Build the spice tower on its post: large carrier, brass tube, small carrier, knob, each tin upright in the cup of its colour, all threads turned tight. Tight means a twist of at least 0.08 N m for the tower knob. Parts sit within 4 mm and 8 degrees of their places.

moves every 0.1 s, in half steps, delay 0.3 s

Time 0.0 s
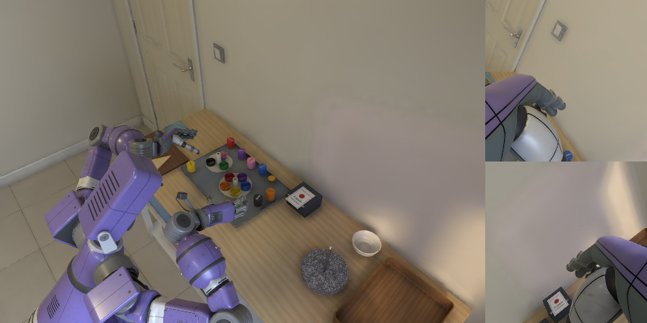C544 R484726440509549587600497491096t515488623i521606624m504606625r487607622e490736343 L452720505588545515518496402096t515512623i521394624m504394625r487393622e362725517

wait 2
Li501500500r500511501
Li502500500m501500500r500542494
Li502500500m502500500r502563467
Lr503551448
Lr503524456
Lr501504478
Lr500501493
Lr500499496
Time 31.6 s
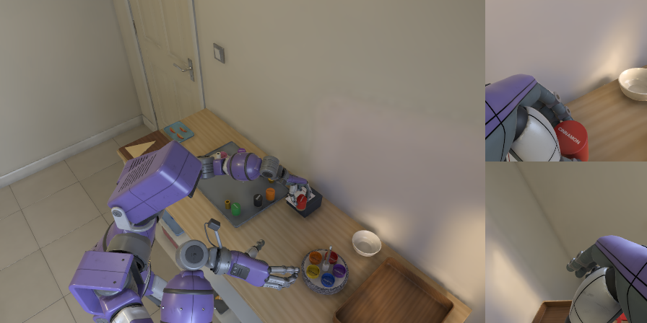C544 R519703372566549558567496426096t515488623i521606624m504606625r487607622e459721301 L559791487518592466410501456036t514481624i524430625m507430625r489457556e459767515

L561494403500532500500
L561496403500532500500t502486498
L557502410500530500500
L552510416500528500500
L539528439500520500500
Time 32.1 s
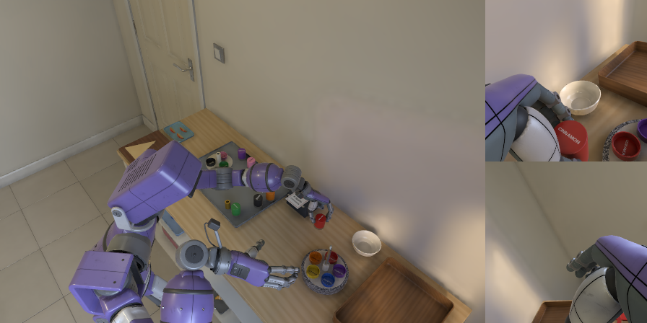C544 R519703372566549558567496426096t515488623i521606624m504606625r487607622e459721301 L573790465507592463402500481036t514481624i524430625m507430625r489457556e474766501

L524540463500512498500
L511534485
hold
L500502500500500500500
L498500500
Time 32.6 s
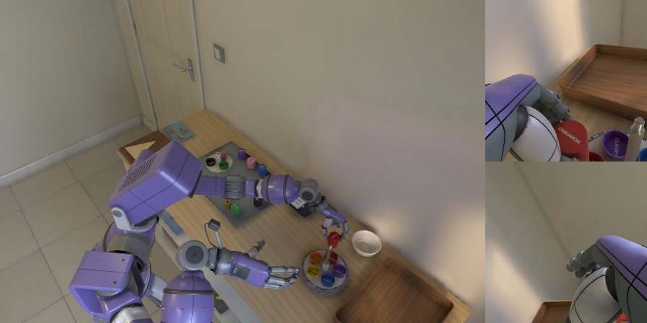C544 R519703372566549558567496426096t515488623i521606624m504606625r487607622e459721301 L583795448500592462400500500036t515481624i524430625m507430625r489457556e487762485

hold
L500502500
L502516489498500500500
L501532479496500501500
L501546477496500501500
L500550484496500499500t503486498
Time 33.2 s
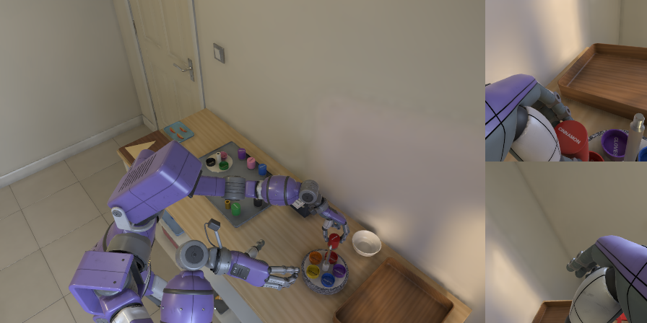C544 R519703372566549558567496426096t515488623i521606624m504606625r487607622e459721301 L583796448500592462400500500036t515481624i524430625m507430625r489457556e487762484

L500548490
L500542498
L500534500
L498528500
L500514500
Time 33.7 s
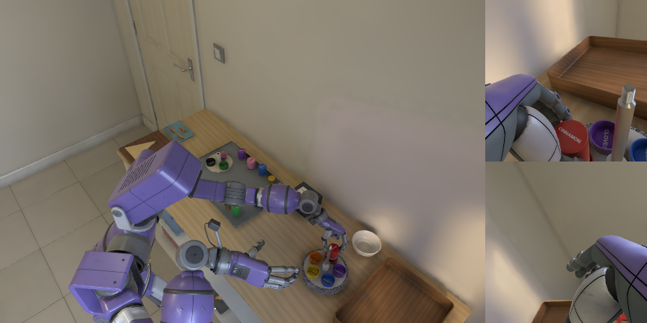C544 R519703372566549558567496426096t515488623i521606624m504606625r487607622e459721301 L583809444500591459400500500036t516481625i524430625m507430625r489457556e486766480

L500506500
hold
hold
L498500500t500490498i499505499m499504499
L496500501t500497500i500502500m500501500
Lt500501500i500499500m500499500
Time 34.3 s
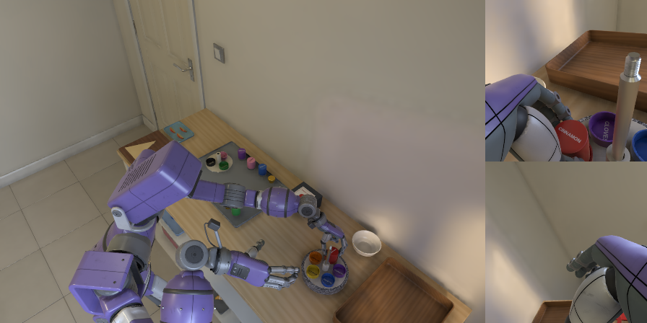C544 R519703372566549558567496426096t515488623i521606624m504606625r487607622e459721301 L583812444500591459400500500036t516481625i524430625m507430625r489457556e486767479

Lt500501500i500499500
Lt500502500i500498500m500498500
Lt500502500i500498500m500498500
L500498500
L500476508t500506500i500493500m500492500r500501503
L499450521500498500500t499511500i500488500m500487500r500501505
L492432545500492500500t499512500i500485500m500485500r501501505
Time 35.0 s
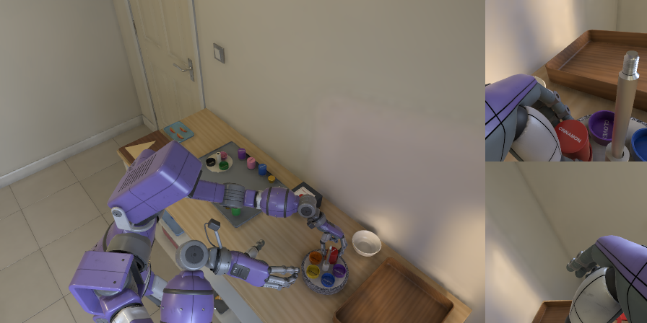C544 R519703372566549558567496426096t515488623i521606624m504606625r487607622e459721301 L583812444500591459400500500042t516484625i524426625m507427625r489457556e485767479

L479434567500482500500r501501505e477494565
L466458580500472502500r500501505e460506575
L457482586500466502500r500501504
L454498589500462502500
L456496591500462500500i499500500
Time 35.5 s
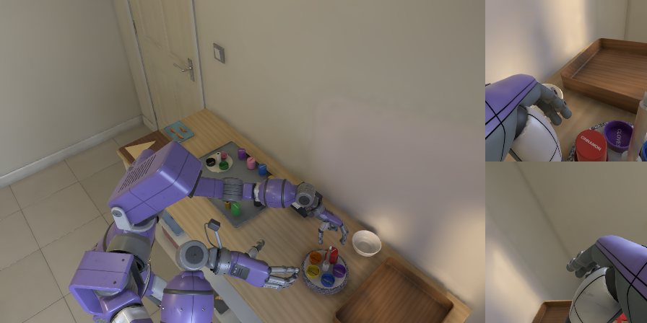C544 R519703372566549558568496426096t515488623i521606624m504606625r487607622e459721301 L581801452503591459400500494069t515496625i524411625m507411625r490458562e483766488

L452498592500460500500
L451500588500462500500
L446500585500460502500
L444500583500460502500
L441502580500462502500
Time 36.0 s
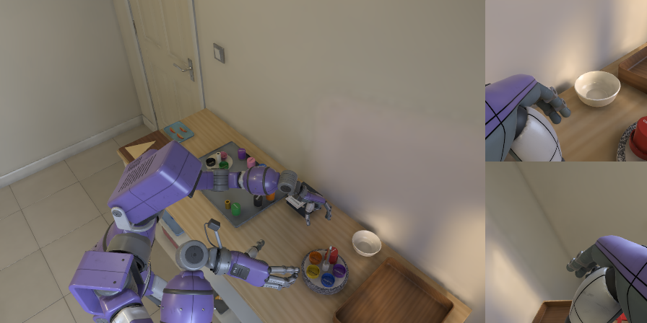C544 R519703372566549558568496426096t515488623i521606624m504606625r487607622e459721301 L569798477517591463409500459072t515497625i523410625m507410625r490459565e466771507

L437504581500462502500
L434504576500462502500
L429504574500460502500
L427504571500460502500e437486536
L424504570500462502500
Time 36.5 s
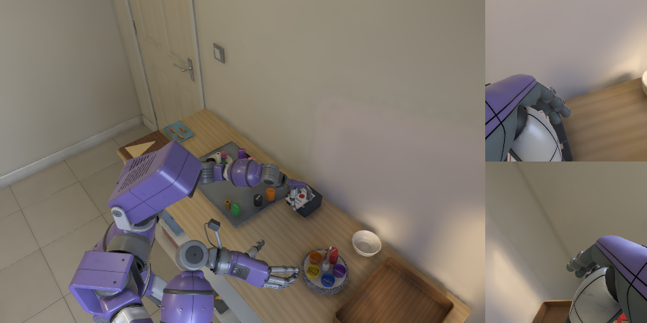C544 R519703372566549558568496426096t515488623i521606624m504606625r487607622e459721301 L556798497527592470426499433072t515497625i523410625m507410625r490459565e453771516

L422506568502460501500
L421510566500460502500
L425514563500462502500
L430520560500466502500
L445536546500474502500
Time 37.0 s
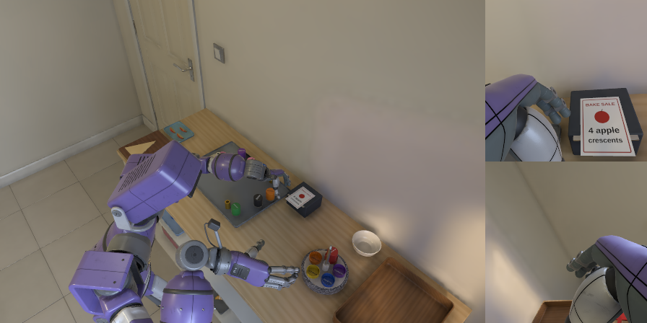C544 R519703372566549558568496426096t515488623i521606624m504606625r487607622e459721301 L537799516535592481454500411072t515497625i523410625m507410625r490459565e437768524

L468546528500484502500
L485538514500492502500e486508495
L495516505
hold
hold
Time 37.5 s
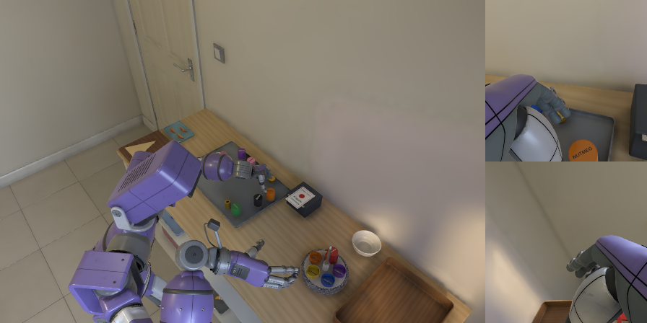C544 R519703372566549558567496426096t515488623i521606624m504606625r487607622e459721301 L522807529538592491479499402072t515497625i523410625m507410625r490459565e424770525

L506516499t500499500i500503500m500502500
L510532498t500496500i500505500m500505500
L513542495i500505500
L515540494i500505500m500505500
L516536496t500497500i500505500m500505500
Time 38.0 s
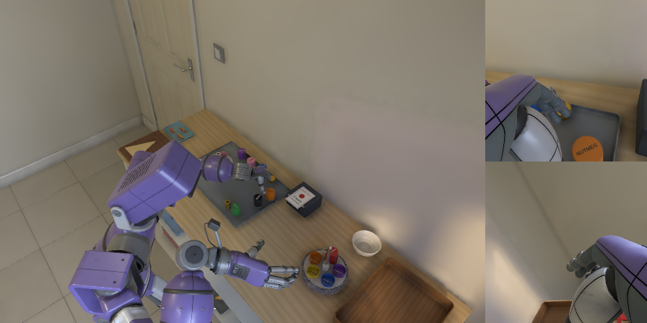C544 R519703372566549558567496426096t515488623i521606624m504606625r487607622e459721301 L522810529538592492479500402070t515497625i523412625m507411625r490459565e424771524

L512532497500498500500t500497500i500505500m500505500
L510524498t500496500i500505500m500505500
L506516499t500496500i500505500m500505500
L504508499t500496500i500505500m500505500
L500504500t500496500i500505500m500505500
